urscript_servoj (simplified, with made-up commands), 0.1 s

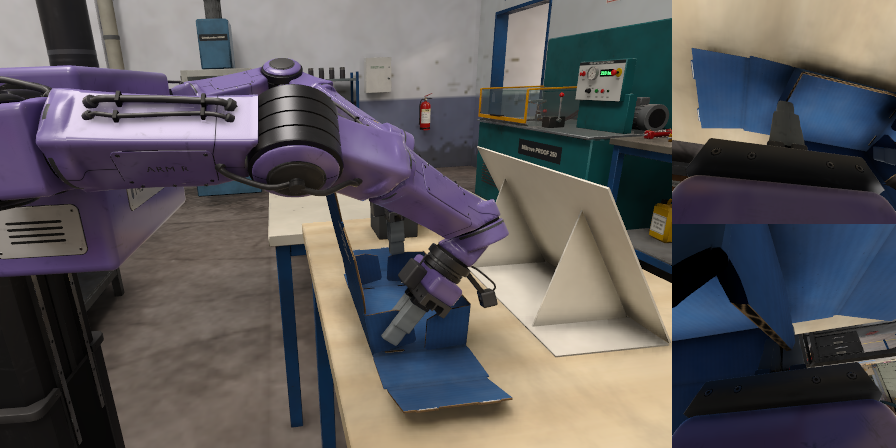R joints 93 2 44 49 2 -115 -116, 487 -97 39, -62 -6 -78, 9 -100 0, 6. L joints 106 31 58 91 -58 -76 -98, 545 145 85, 7 1 -100, 10 -99 0, 0. Torso joints 829. Base. Camera 372 -675 413, 6 95 -31, 100 -7 -4
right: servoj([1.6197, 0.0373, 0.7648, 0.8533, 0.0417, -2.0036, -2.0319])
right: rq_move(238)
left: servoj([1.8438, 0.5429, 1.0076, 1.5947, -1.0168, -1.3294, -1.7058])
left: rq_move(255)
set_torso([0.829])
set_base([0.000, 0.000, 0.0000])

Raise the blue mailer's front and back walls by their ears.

right: servoj([1.5121, -0.0384, 0.7607, 0.6367, 0.1724, -2.2100, -1.9842])
right: rq_move(244)
left: servoj([1.8580, 0.5427, 1.0111, 1.5912, -0.9967, -1.3456, -1.7082])
left: rq_move(247)
